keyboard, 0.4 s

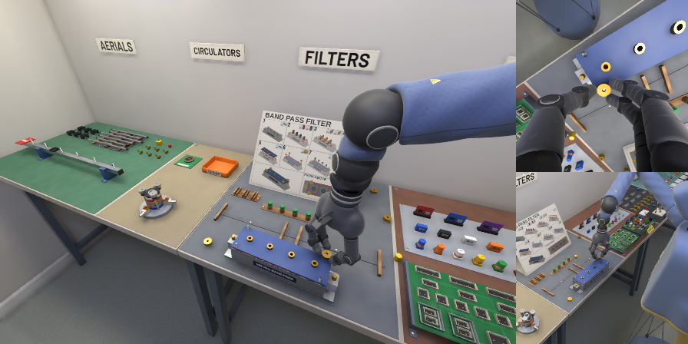R 174 488 355, -1 100 1, -54 -1 84, 17, tips 0 -20 176, 15 21 178, -15 18 177. Camera 578, 0 57 82, 100 0 0

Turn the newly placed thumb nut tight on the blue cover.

> r2 w1 q42 thumb 0 -1 0 index 0 -1 1 middle 0 2 0
